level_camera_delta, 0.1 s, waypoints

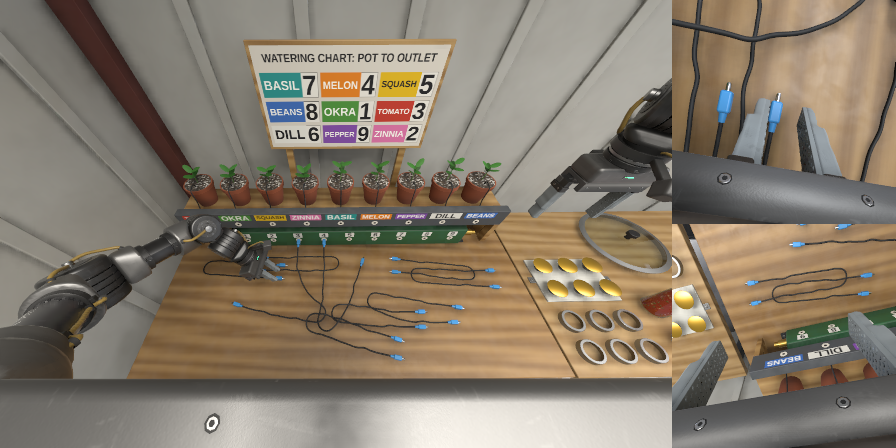R 466 342 302, 0 100 0, -100 0 0, 110. L -216 727 347, 48 87 -4, -8 0 -100, 27. Base. Head 0 52. Camera 782, 0 79 62, 100 0 0

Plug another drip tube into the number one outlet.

R500500499 L501506504500500500500 B499500500 E498500
